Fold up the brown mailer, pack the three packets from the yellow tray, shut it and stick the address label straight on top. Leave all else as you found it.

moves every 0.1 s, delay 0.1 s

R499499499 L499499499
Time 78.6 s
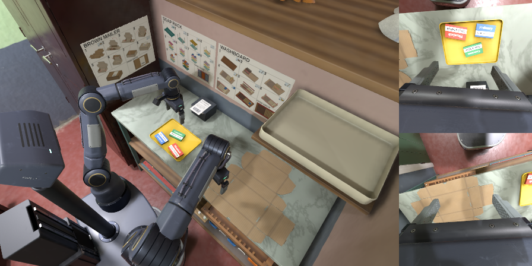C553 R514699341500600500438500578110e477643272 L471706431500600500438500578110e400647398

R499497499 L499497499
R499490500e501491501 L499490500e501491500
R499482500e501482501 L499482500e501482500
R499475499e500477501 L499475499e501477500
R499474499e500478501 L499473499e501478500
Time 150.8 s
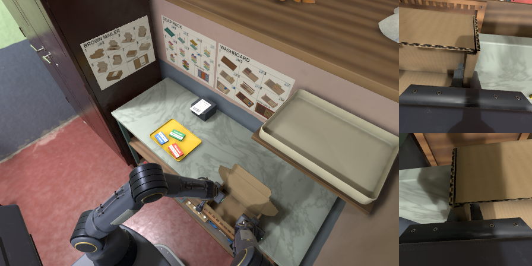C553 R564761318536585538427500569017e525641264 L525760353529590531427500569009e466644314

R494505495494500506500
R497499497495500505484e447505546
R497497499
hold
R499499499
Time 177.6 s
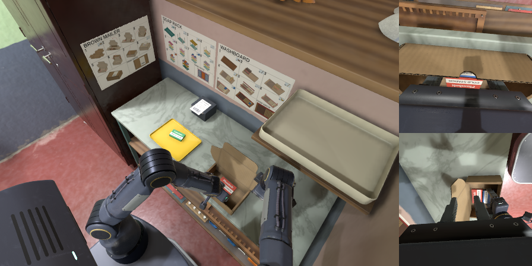C553 R562709339501596529431522431034e536634249 L527761353522595524427500569079e471641324

hold
hold
hold
hold
L499488499
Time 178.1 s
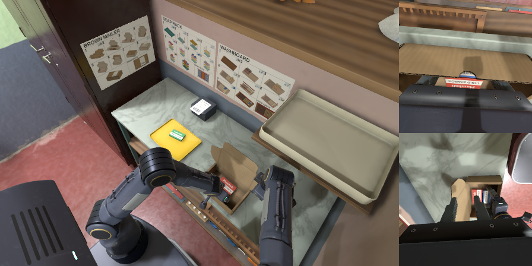C553 R562709339501596529431522431034e536634249 L527761353522595523427500568094e471641324

L499469500
L499456500e470479505
L499452501e468480505
L492458509501499500510e469483507
L482469522501498500500e470487511
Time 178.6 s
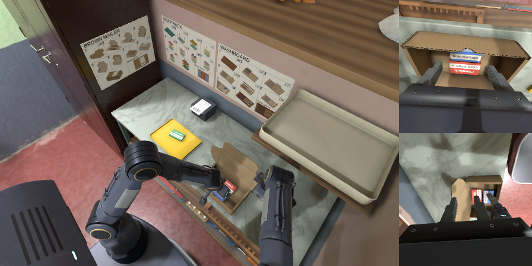C553 R562709339501596529431522431034e536634249 L526743353523595523427501569094e457632326

L473483534500497500500e474492516
L467493541500497500500
L465498543500497500500
L465500544500496500500
L465500544500496500500
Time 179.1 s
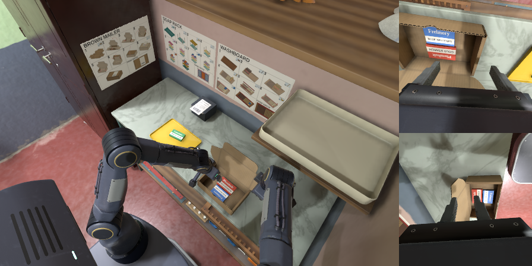C553 R562709339501596529431522431034e536634249 L511737373521595525424500565104e444629336

L466500542501496500500
L466499544501496500500
L467499543500496500500
L467499544500496500500
L467500545501497499500
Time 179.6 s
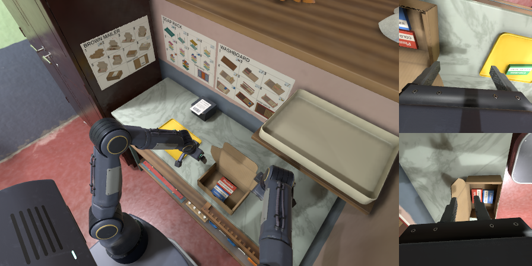C553 R562709339501596529431522431034e536634249 L496737394520594526420500560104e436630343

L469500544501497499500
L469500546501497500500
L470500546500497500500
L470500545500497500500
L469500546501497500500
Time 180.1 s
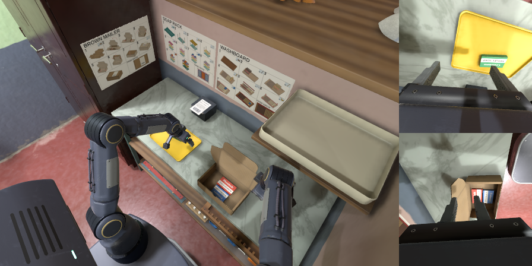C553 R562709339501596529431522431034e536634249 L479737418519594528416501555104e428635354

L470500545501497500500
L477499535501497500500
L488500517
L497499503
hold
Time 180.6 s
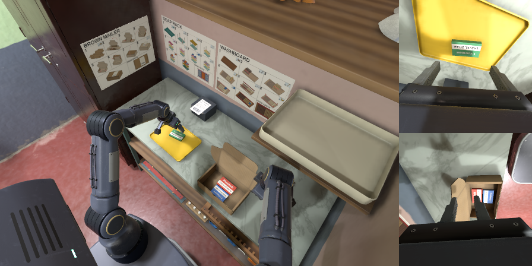C553 R562709339501596529431522431034e536633249 L467738438517594529414500551104e425641362

L500498499500500500500
L500499499
hold
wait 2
L500499498
hold
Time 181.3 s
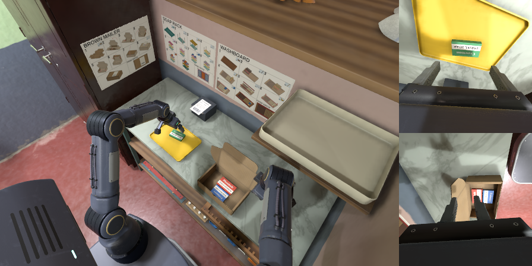C553 R562709339501596529431522431034e536633249 L467737438517594529414500551104e425641362

hold
L500499499
hold
L500502500
L501516502
L502532505
L503540506500499500500
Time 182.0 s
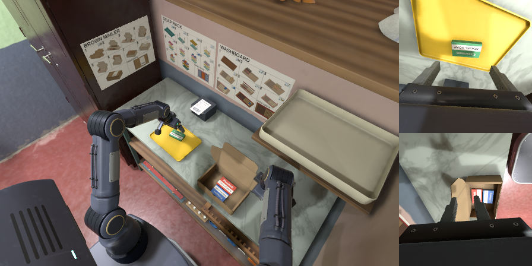C553 R562709339501596529431522431034e536634249 L468742438517594529414500551104e427644365

L503537506
L502528504
L501518502
L501513501
L501512501
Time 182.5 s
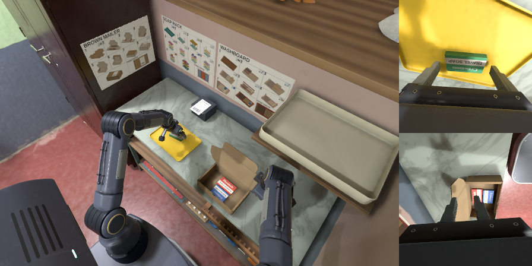C553 R562709339501596529431522431034e536633249 L469757441517594529414500550104e430651371

L500507500
L500502499
hold
L500499499501500500460
L499499499501500500460
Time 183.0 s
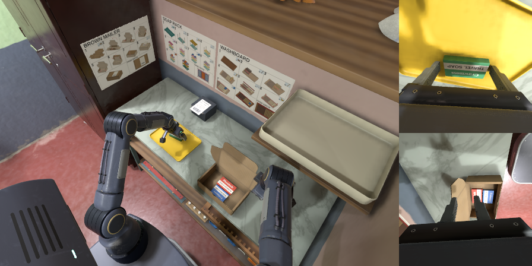C553 R562709339501596529431522431034e536633249 L469761442517594529414500550104e431653373

L499499499500500500460
hold
L500499500500500500460
L500499499500500500490
L500499499500500500490
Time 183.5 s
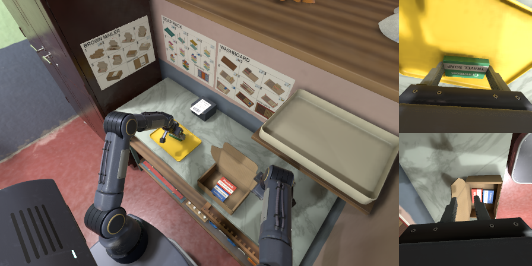C553 R562709339501596529431522431034e536633249 L469761442517594529414500550084e431653373

L500499499500500500490
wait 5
L499486498
L498471496
L498458492500501500500
L500453485500502500500
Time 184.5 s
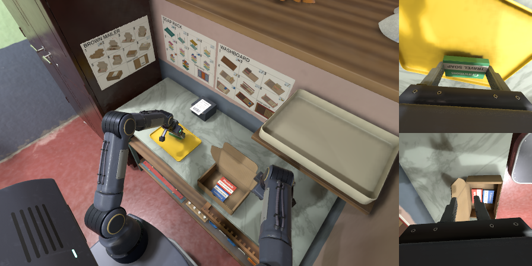C553 R562709339501596529431522431034e536633249 L469753441517594529414500550084e429647368

L509463472500503500500
L519476460500503500500
L526486453500503500500
L528492452500503500500
L529495451500503500500
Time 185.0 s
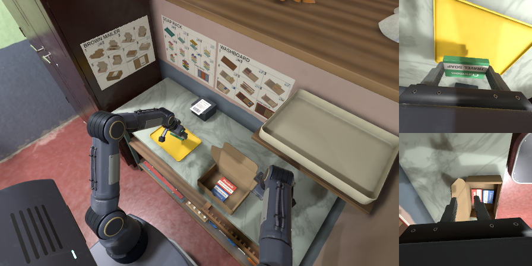C553 R562709339501596529431522431034e536634249 L477739423519594529416500555084e429635355

L529495450500503500500
L530495451500503500500
L532495453499503500500
L534496456499503500500
L537498457500504500500
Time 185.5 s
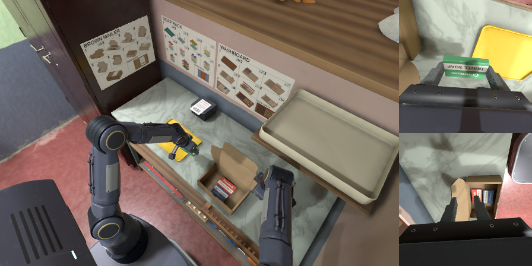C553 R562709339501596529431522431034e536634249 L493737398520594528419500559084e436630343

L539498459500504500500
L540499459500504500500
L539499461500504500500
L541499460500504499500
L540500461500504499500
